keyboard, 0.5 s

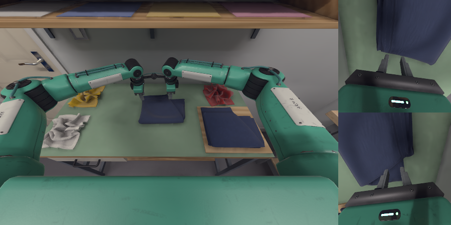R 8 504 534, -1 99 14, -5 -14 99, 33. L -170 505 526, 0 99 13, 6 13 -99, 33. Base. Head 0 52. Camera 1423, 0 79 61, 100 0 0

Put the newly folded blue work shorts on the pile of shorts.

R> d21 f3 s79 i2 z17 L> d7 f2 s79 i2 z16
